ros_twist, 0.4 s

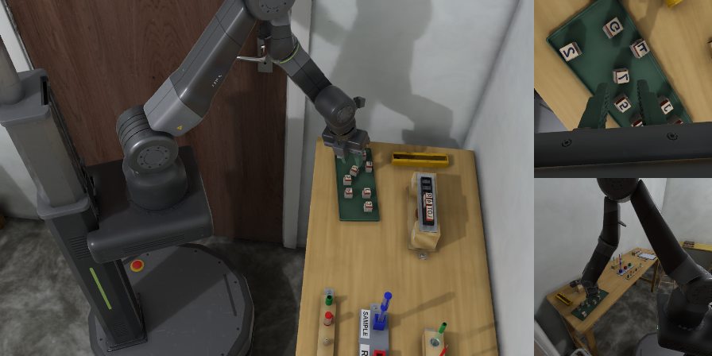R 574 -19 68, 29 -2 -96, 67 -71 21, 31. Base. Camera 84 -934 1274, 16 60 -78, 96 -27 -1

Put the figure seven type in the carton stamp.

twist: {linear: {x: 0.025, y: 0.001, z: -0.059}, angular: {x: 0.02, y: 0.60, z: 0.00}}
gripper: {position: 0.031}
cmd_vel: {linear: {x: 0.000, y: 0.000}, angular: {z: 0.000}}
